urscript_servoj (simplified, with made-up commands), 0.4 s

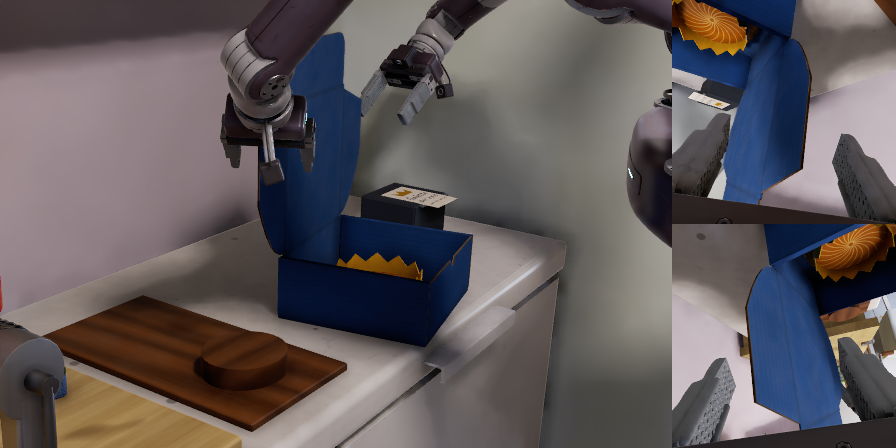R joints 43 78 -8 49 -133 -83 57, 552 -423 265, 32 69 -65, -90 43 1, 84. L joints -3 61 -5 84 -108 -50 53, 598 -3 271, 20 -74 -64, 97 25 1, 84. Torso joints 947. Base. Camera 188 1093 555, 27 -91 -30, -96 -29 4
right: servoj([0.7477, 1.3604, -0.1353, 0.8570, -2.3219, -1.4566, 0.9948])
right: rq_move(27)
left: servoj([-0.0524, 1.0585, -0.0916, 1.4638, -1.8899, -0.8741, 0.9319])
left: rq_move(28)
set_torso([0.947])
set_base([0.000, 0.000, 0.0000])

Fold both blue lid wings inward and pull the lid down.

right: servoj([0.7065, 1.3627, -0.1140, 0.8810, -2.3035, -1.4057, 0.9799])
left: servoj([-0.1119, 1.1032, -0.0786, 1.4298, -1.8307, -0.8250, 0.9204])
set_base([0.000, 0.000, -0.0001])
